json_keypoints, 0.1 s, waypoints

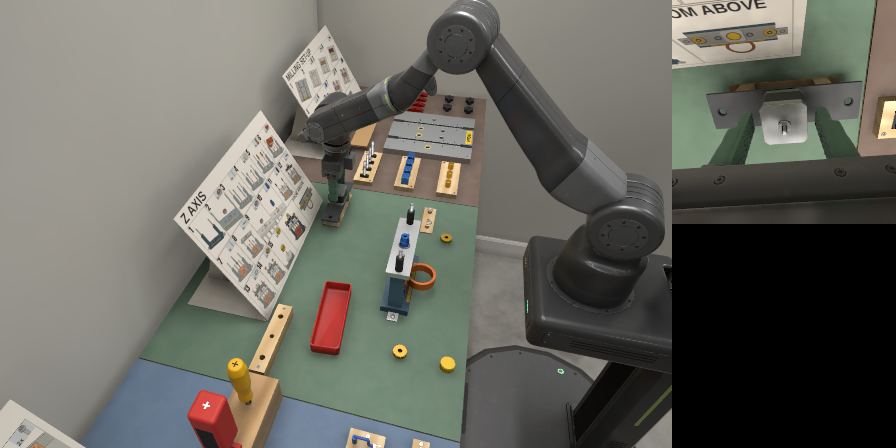R 652 -186 73, 0 0 -100, -1 -100 0, 60. Base. Camera 388 728 811, 21 -71 -67, -96 -27 -2
{"arm": {"points": [652.4, -185.8, 193.5, 652.5, -145.9, 73.5, 652.1, -225.5, 73.4]}, "base": [0.0, 0.0, 0.000]}

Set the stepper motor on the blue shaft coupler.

{"arm": {"points": [652.1, -185.9, 181.2, 651.9, -146.1, 61.2, 652.4, -225.7, 61.2]}, "base": [0.0, -0.5, 0.000]}
